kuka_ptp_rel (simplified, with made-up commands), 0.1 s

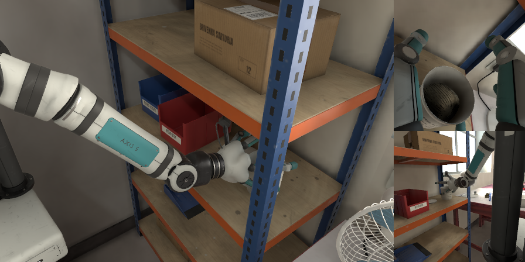R joints -63 28 109 -18 -38 120, 358 687 443, 27 95 -18, 90 -32 -30, 146, tips 0 -84 148, 72 -23 150, 45 61 150, -45 69 149, -78 -29 149. Torso joints 404. Camera 685 142 947, -60 55 -57, 67 74 1

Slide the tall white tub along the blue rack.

PTP_REL {A1 0.86, A2 -1.83, A3 3.03, A4 -1.86, A5 -1.52, A6 0.83}
GRIP(141.7)
